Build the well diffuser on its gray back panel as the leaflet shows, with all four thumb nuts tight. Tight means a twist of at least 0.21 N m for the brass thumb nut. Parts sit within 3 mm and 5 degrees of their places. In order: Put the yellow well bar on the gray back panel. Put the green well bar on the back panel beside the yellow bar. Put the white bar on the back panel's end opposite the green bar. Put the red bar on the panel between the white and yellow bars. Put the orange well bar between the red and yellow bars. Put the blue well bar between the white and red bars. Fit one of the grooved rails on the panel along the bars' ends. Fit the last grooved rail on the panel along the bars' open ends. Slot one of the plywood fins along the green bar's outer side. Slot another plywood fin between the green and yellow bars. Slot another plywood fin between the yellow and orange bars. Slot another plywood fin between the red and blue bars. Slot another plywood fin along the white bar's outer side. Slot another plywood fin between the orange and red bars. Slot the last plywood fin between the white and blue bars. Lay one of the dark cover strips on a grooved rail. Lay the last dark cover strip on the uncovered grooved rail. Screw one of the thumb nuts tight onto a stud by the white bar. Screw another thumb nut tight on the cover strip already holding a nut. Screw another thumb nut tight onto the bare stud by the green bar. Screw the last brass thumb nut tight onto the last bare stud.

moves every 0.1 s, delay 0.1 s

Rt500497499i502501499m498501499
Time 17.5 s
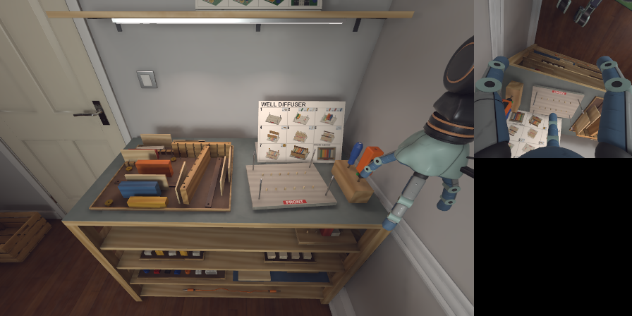C538 R585579315500600500402500522142t500418647i571541647m429541647e558516232

Rt500484491i514508491m486508491
Rt500475484i517510489m483510489
Rt500476483i517510488m483510488
Rt500484487i513507490m487507490
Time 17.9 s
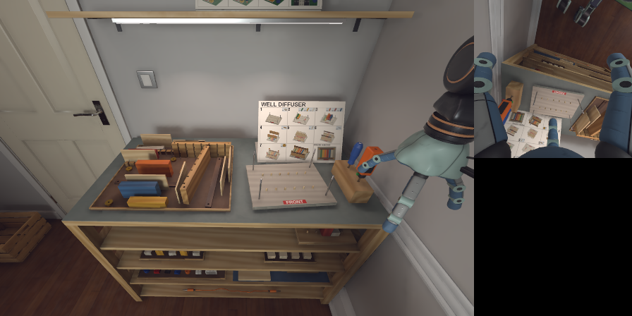C538 R585579315500600500402500522142t500396633i586549637m414549637e558516232

hold
hold
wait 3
R500499500
R500495500e500495500
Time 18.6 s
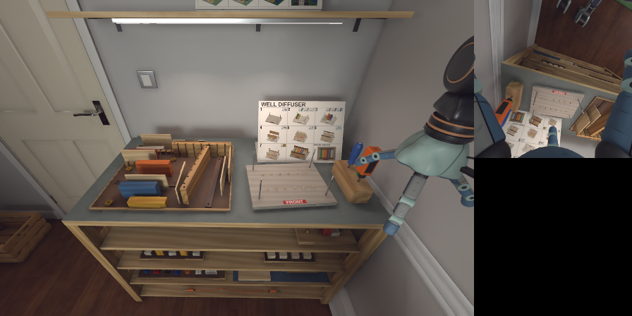C538 R585579315500600500402500522142t500389626i593553631m407553631e558516232

R500488500e500488500
R500481501e500482500
R500475501e500479500
R500473500e500478500
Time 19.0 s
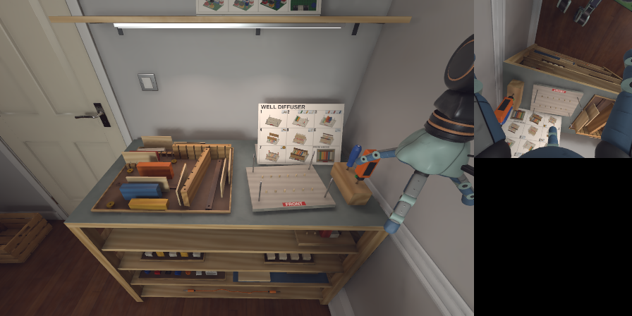C538 R585578315500600500402500522142t500389626i593553631m407553631e558515232

R500476500e500478499
R500478501e500478500
R500480501500500500500e500478500
R500481500e500477499
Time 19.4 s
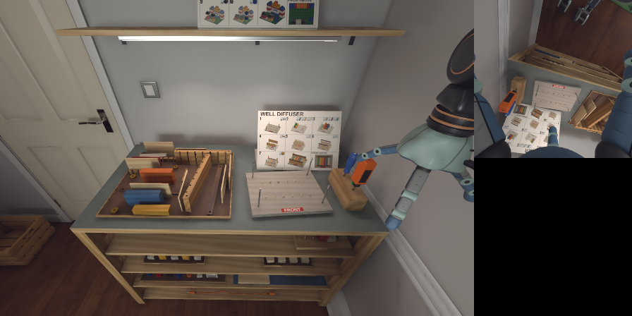C538 R585577316500600500402500522142t500389626i593553631m407553631e558515233

R500480500e500476499
R501480500e500475499
R500487500e500475500
R500495500e500483500
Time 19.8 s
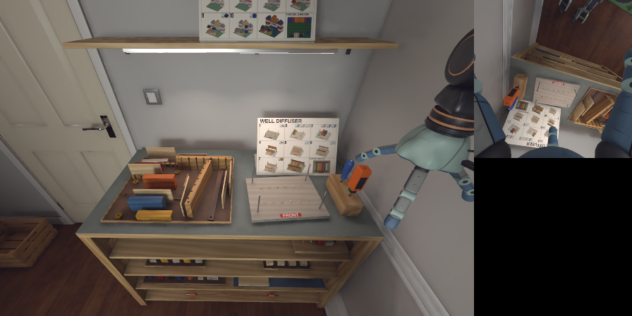C538 R586579316500600500402500522142t500389626i593553631m407553631e558515234

R500501500
hold
hold
hold
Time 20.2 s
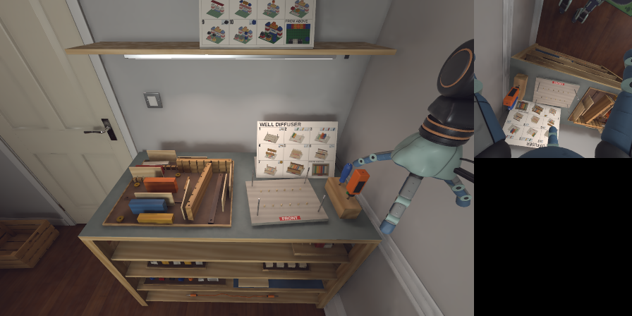C538 R586581316500600500402500522142t500389626i593553631m407553631e559515234

R499500502
R494505501500503500500
R487510499500507500500
R479516499500511500500
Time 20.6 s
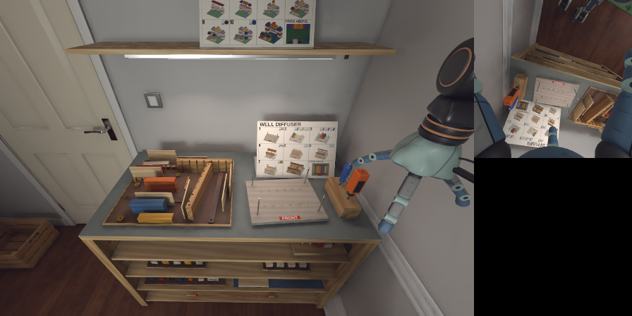C538 R583582316500600500403500525142t500389626i593553631m407553631e558515232

R473521500500514500500
R468526500500517501500
R464529500500519501500
R461531500500520500500
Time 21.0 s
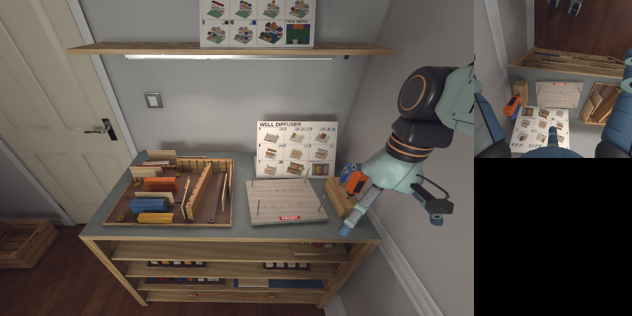C538 R569594316500600499414500550142t500389626i593553631m407553631e557515232

R460531500501521500500
R460532500501521501500
R460532499500521501500
R459532500500521501500
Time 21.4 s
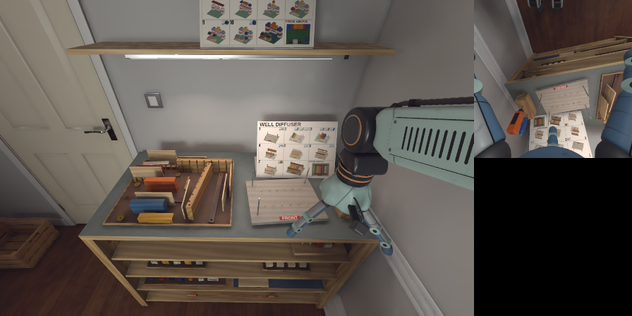C538 R553607316501600500431501573142t500389626i593553631m407553631e556515235

R459532500501521501500
R459533500501521501500
R460532500500521502500
R460533500500521502500
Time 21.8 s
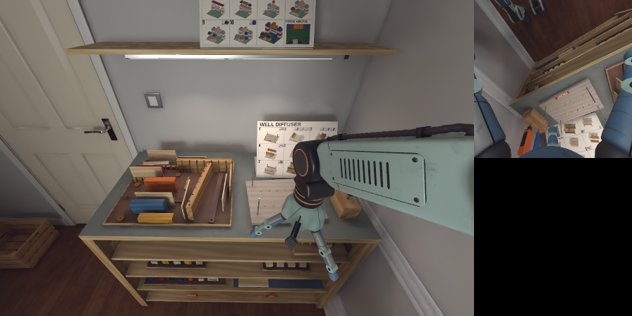C538 R535621315501600500458500591142t500388626i593553631m407553631e553517243

R460534500500521501500
R460532500501521501500
R459532500501521501500
R462531500500520501500
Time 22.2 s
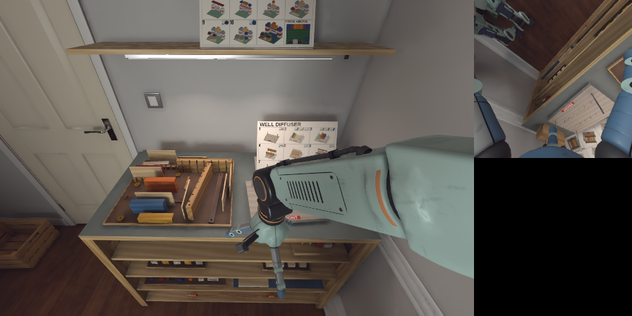C538 R517636315500600500490500599142t500388626i593553631m407553631e545521254

R465528501500518501500
R471523501501515501500
R478518500501511501500
R485512500500508501500
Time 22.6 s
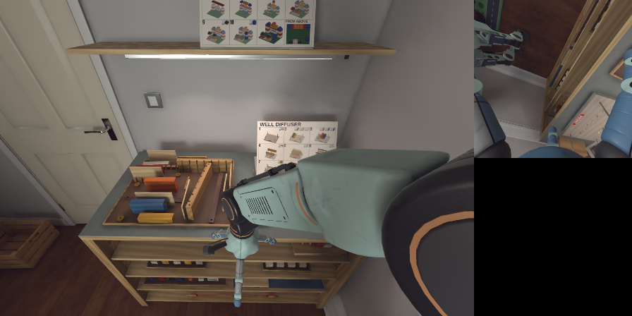C538 R503648315501600500515500599142t500388626i593553631m407553631e537526261

R490508500500505501500
R495504500500503501500
hold
hold
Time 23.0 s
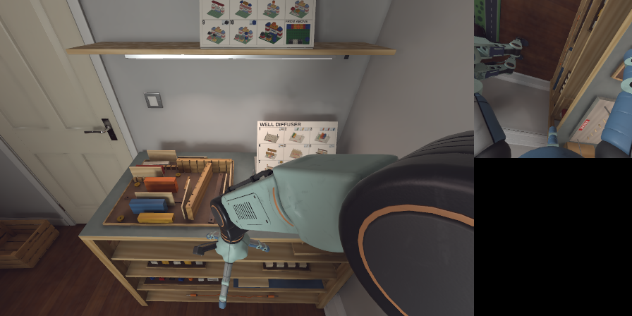C538 R499651315500600500522500597142t500388626i593553631m407553631e535527263

hold
B502502501
B504506502
B507510504
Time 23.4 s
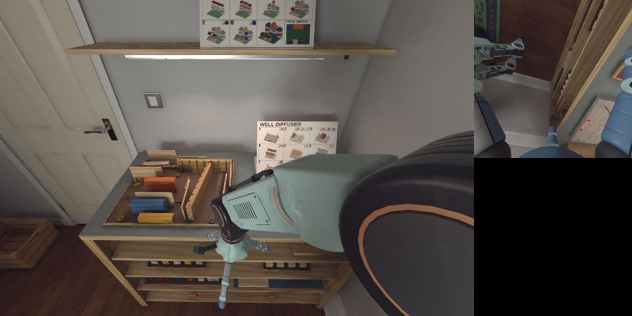C538 R499650315500600500522500597142t500388626i593553631m407553631e534527264

B510515506
R499501501 B513518507
B515522508
B517526510
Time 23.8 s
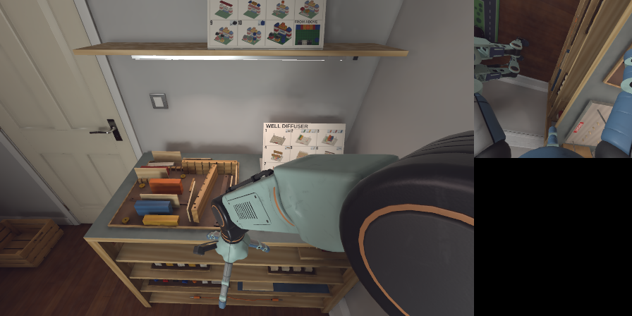C538 R499651315500600500522500598142t500388626i593553631m407553631e534527263

B519528511
B522531513
B523533513
B524535514
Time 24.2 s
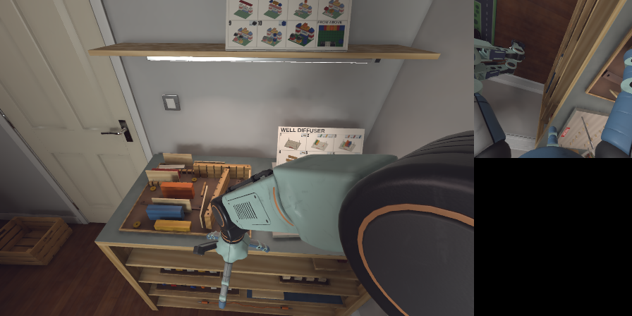C538 R499651315500600500522500598142t500388626i593553631m407553631e535527263

B524536514
B525536514
B526537515
B526538515
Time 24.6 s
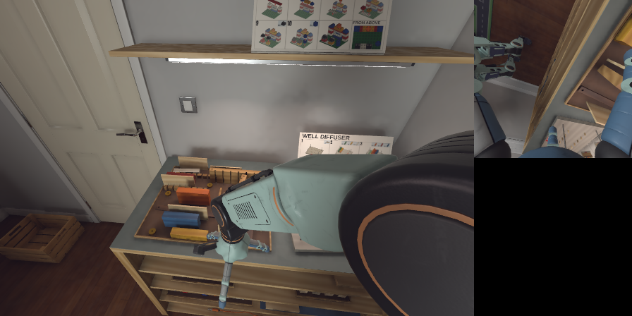C538 R499651315500600500522500598142t500388626i593553631m407553631e535527263

B525537514
B524535514
B524534514
B523533513
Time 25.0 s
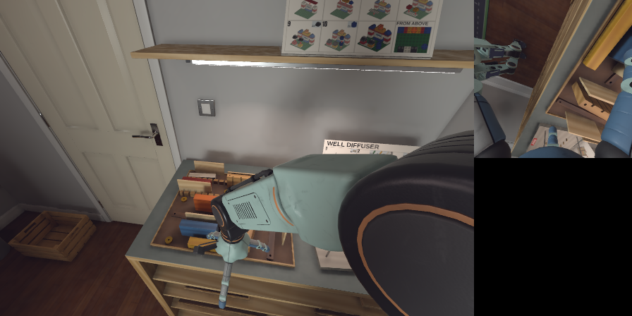C538 R499651315500600500522500598142t500388626i593553631m407553631e535527263

B520530512
B519528511
B517524509
B514521508
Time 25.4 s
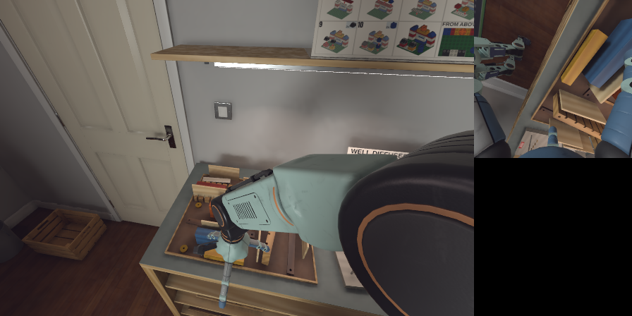C538 R499651315500600500522500597142t500388626i593553631m407553631e535527263

B512517507
B509513506
B506509504
B503505502
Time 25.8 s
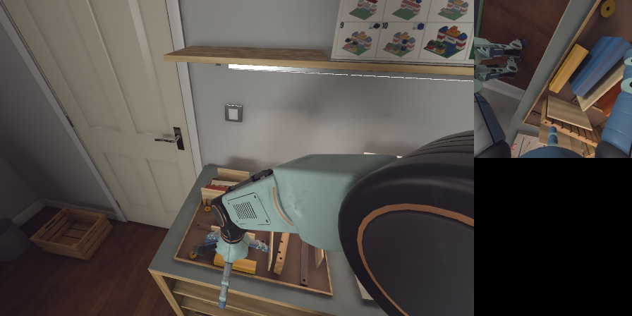C538 R499651314500600500522500597142t500388626i593553631m407553631e535527263

hold
hold
R500507499
R500515499
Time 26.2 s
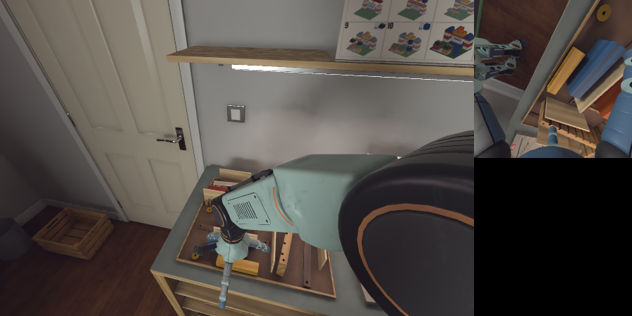C538 R499652315500600500522500597142t500388626i593553631m407553631e534528264

R500522499
R500526498
R500528497
R500530497
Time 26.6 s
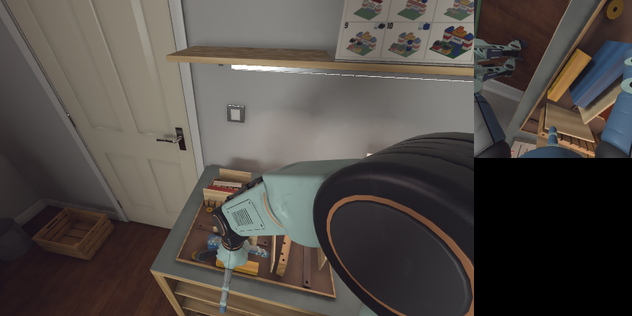C538 R499663313500600500522500597142t500388626i593553631m407553631e531532269

R500528497
R500522498500500500500
R500516498
R500511499
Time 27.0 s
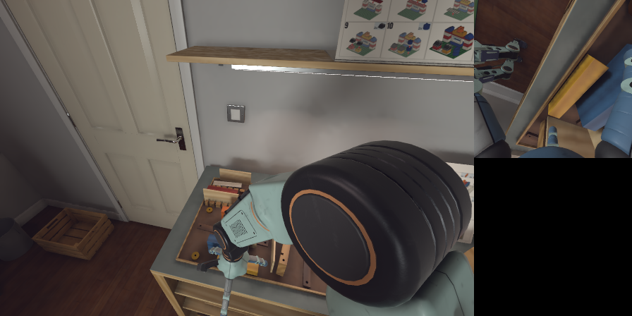C538 R499672312500600499522501597142t500388626i593553631m407553631e527537275

R500505499
hold
hold
Ri495497505m505497505
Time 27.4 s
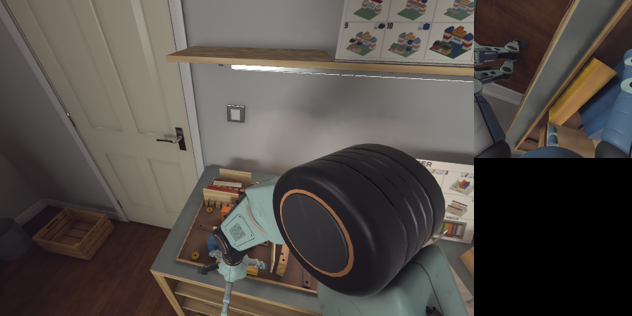C538 R499674312500600500522500597142t500388626i593553631m407553631e527538275

Ri489494509m511494509
Ri489494509m511494509
Ri488494508m512494508
Ri488494507m512494507
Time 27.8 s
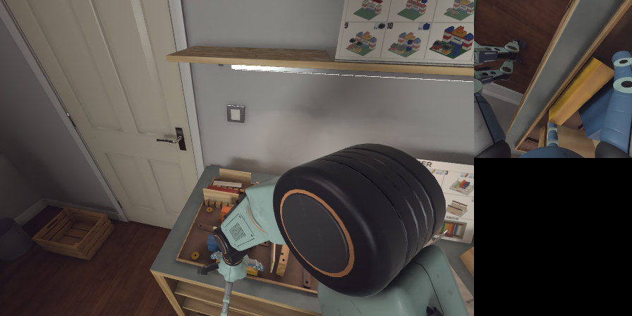C538 R499674312500600500522500597142t500388626i582547640m417548640e527538275

Ri488493507m512493507
Ri488493506m512494506
Ri487495506m513495506
hold
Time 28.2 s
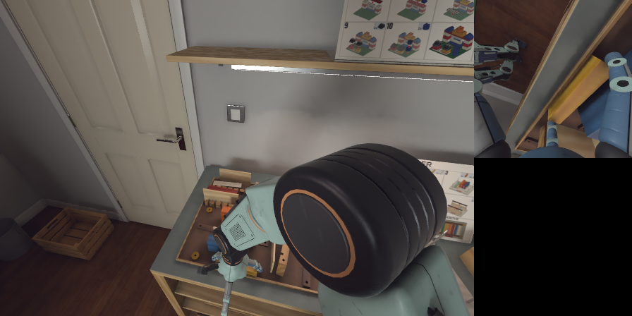C538 R499674312500600500522500598142t500388626i580543642m420544642e527538275

Ri488498505
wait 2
R501499502
R501497504
R501494504
R500492502
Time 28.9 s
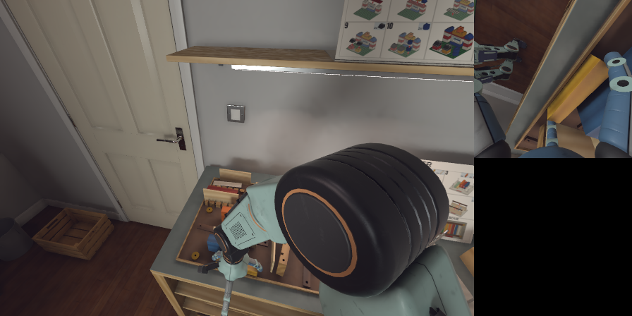C538 R500673313500600500522500598142t500388626i580543643m420543642e528537275

R500489500
R500487500
R500491500
hold
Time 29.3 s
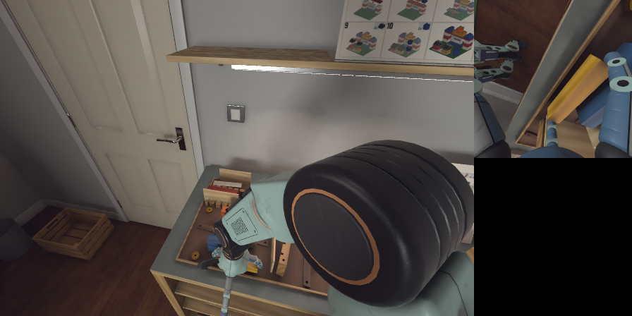C538 R500668314500600500522500597142t500388626i580543643m420543642e529535273

hold
hold
hold
R500492500
R500482500
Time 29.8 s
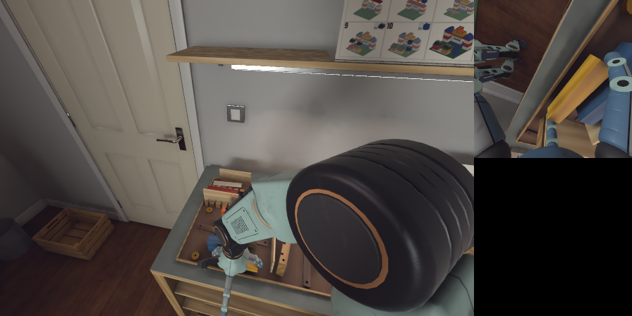C538 R500667314500600500522500597142t500388626i580543643m420543642e530534272

R502473499
R505466500500502499500
R513460501500505499500
R521457502500507500500
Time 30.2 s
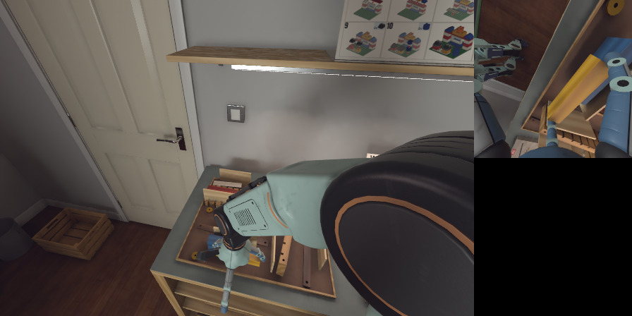C538 R503652314500600500526500597142t500388626i580543643m420543642e536527263

R531462503500511500500
R539469504499514500500
R545478504499516500500
R549486505500518499500
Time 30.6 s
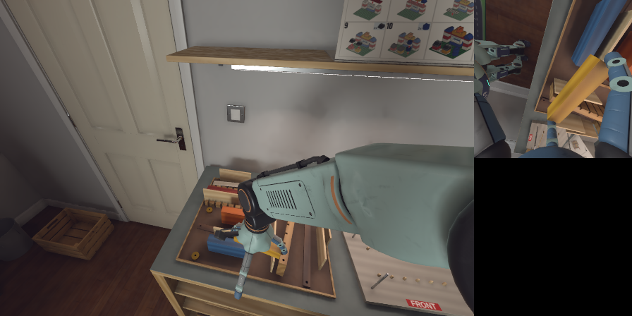C538 R521638316499600500548501588142t500388626i580543643m420543642e546521254

R551493505500519499500
R553498505500519499500
R553500505500519499500
R553500506500519499500
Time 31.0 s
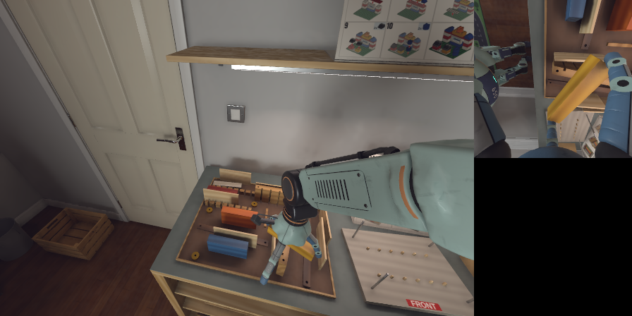C538 R545636318499600500571501570142t500388626i580543643m420543642e553519251

R553500505500519498500
R553501505500518498500
R553501506500519499500
R553501506500519499500
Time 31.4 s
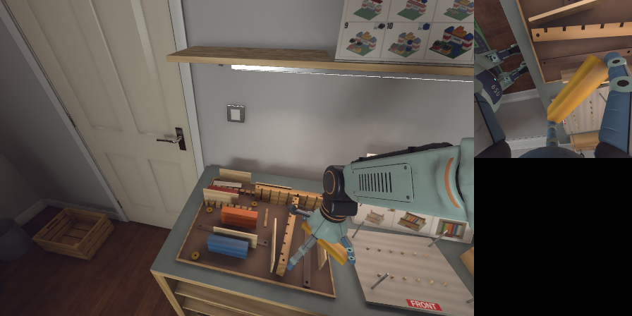C538 R568636320499600500588501547142t500388626i580543643m420543642e559520252

R553501505500519499500
R553501505500519499500
R553501505500519498500
R552503506500518498500
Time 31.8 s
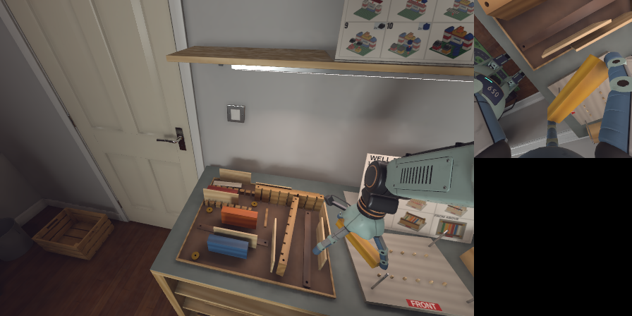C538 R588636322499600499597501523142t500388626i580543643m420543642e566522256

R551508506500518499500
R550513505500518499500
R544519504500515499500
R536524504500513499500
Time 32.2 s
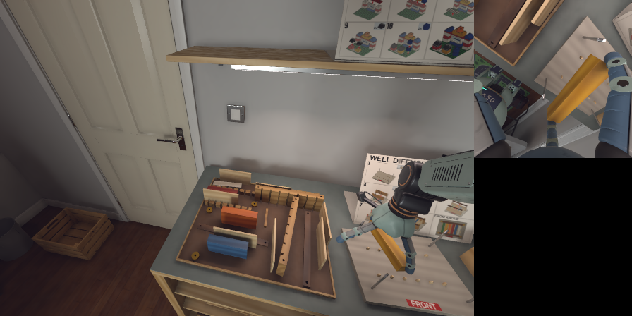C538 R610642324499600499600501497142t500388626i580543643m420543642e576528263

R526529503500510498500
R519533502501507498500
R511532501
R505529501500501500500
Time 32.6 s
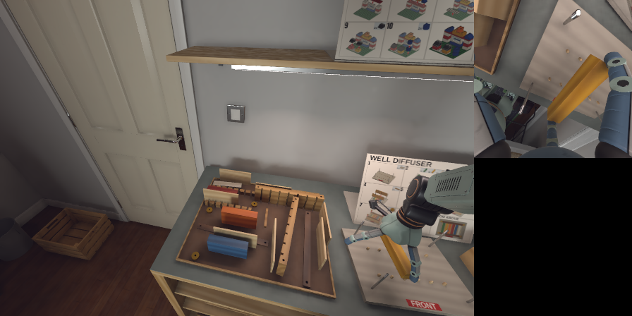C538 R618655325500600500599500486142t500388626i580543643m420543642e583535271

R501521500
R500513500
hold
R500501500
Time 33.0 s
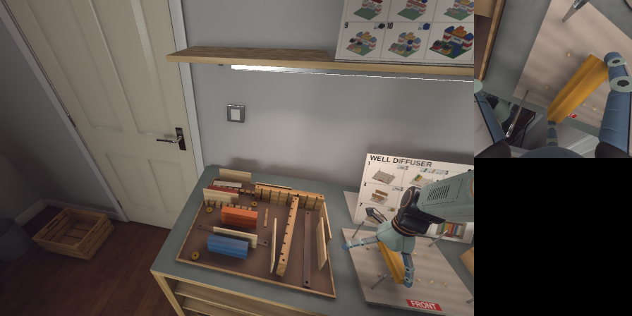C538 R619662325500600499599500486142t500388626i580543643m420543642e585538274

hold
hold
R500500500
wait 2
R501505502500500499500
R502510503500500498500
R502512503
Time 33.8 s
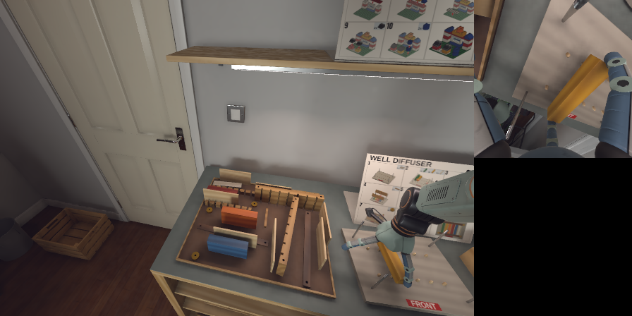C538 R619664326501600499599499486142t500388626i580543643m420543642e586539275

R502511502
R501508501
R500507500
R500506500501500499500
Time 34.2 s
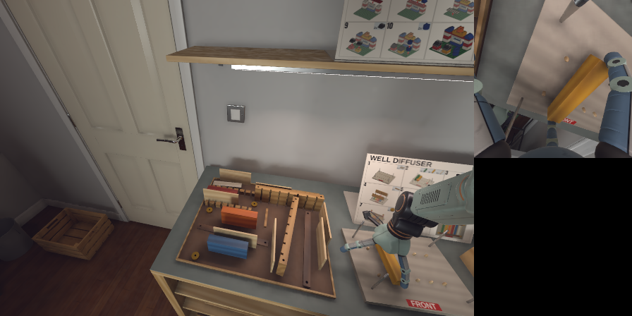C538 R620668327501600499599498486142t500388626i580543643m420543642e587541277

R500506500
R500506500
R500506500
hold
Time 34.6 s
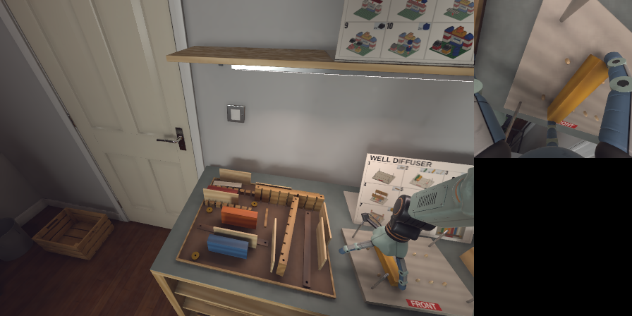C538 R620670327502600500599498486142t500388626i580543643m420543642e588542278

hold
hold
R500501500
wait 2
Ri511506493m490506493
Ri511507492m489507492
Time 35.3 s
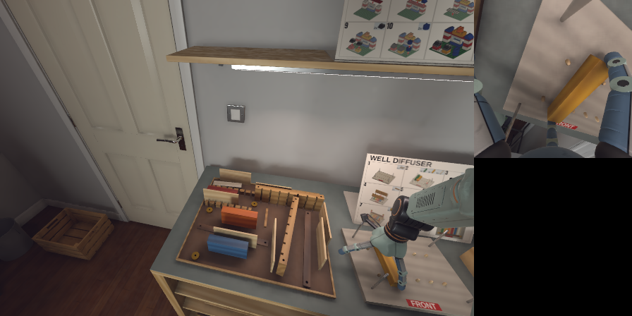C538 R620671327503600500599497486142t500388626i581543642m419543642e588542278

Ri511507492m489507492
Ri507505493m490507491
Ri505505495m495505495
Ri502503497m498503498
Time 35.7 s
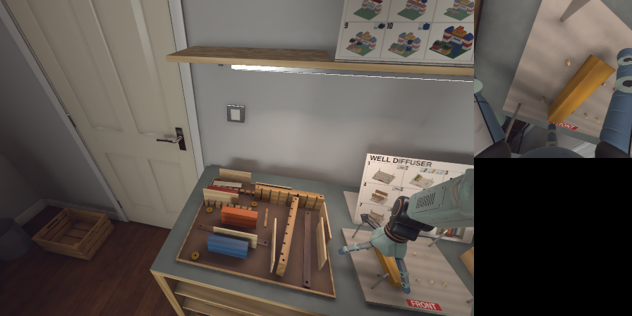C538 R620671327502600500599498486142t500388626i592551633m406552632e588543278

Ri500502499m501501500
hold
hold
R500495500
R500490500
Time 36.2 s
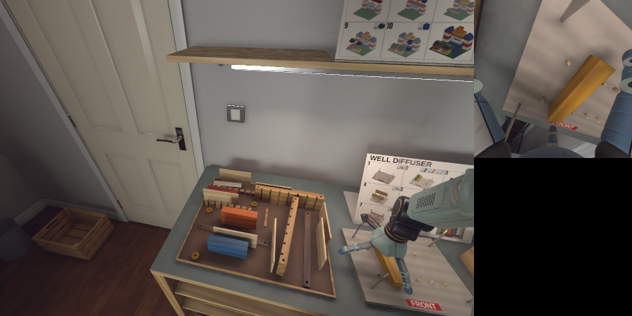C538 R620670327502600500599498486142t500388626i592553632m408553632e587542278

R500487500
R500486500
R500483500
R500483500
